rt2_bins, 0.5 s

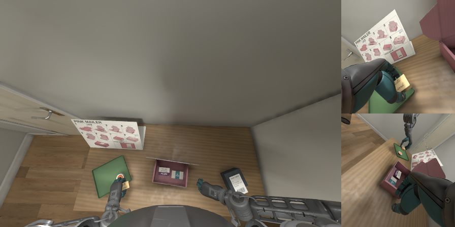R 60 -203 174, 12 -10 -99, 19 98 -8, 25, tips 15 27 124, 20 67 125, 4 67 125, -13 68 122. L 52 292 119, 0 1 -100, -96 -28 -1, 35, tips 16 -20 124, 21 -70 125, 4 -70 125, -12 -68 122. Base. Head 0 69. Camera 216 0 950, 36 0 -93, 0 -100 0

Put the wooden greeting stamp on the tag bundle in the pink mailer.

0 128 128 128 128 128 128 188 128 128 128 128 128 128 128 128 128 128 128 128 142 28 132 128 128 98 202 127 128 128 128 128 128 128 128 128 128 128 128 128 128 128 128 128
